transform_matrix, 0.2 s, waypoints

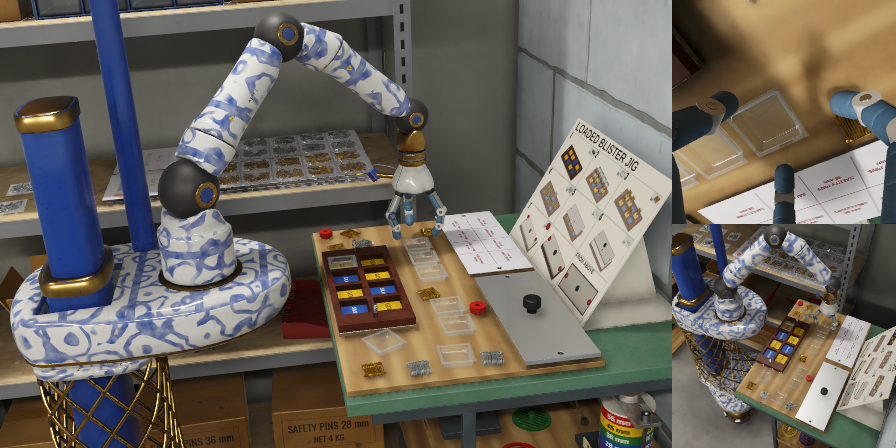R 513 189 55, -1 -1 -100, 87 49 -1, 77, tips 0 -47 146, 41 24 147, -40 24 147. Base. Camera 195 -1430 766, 8 92 -39, 99 -12 -6
matrix: -0.492 0.870 -0.005 0.513 0.870 0.492 -0.009 0.189 -0.005 -0.009 -1.000 0.055; gripper: 0.077; thumb: 0.000 -0.047 0.146; index: 0.041 0.024 0.147; middle: -0.040 0.024 0.147
base: 0.000 0.000 0.000

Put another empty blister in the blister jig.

matrix: -0.493 0.870 -0.005 0.514 0.870 0.492 -0.009 0.190 -0.005 -0.009 -1.000 0.050; middle: -0.040 0.023 0.146
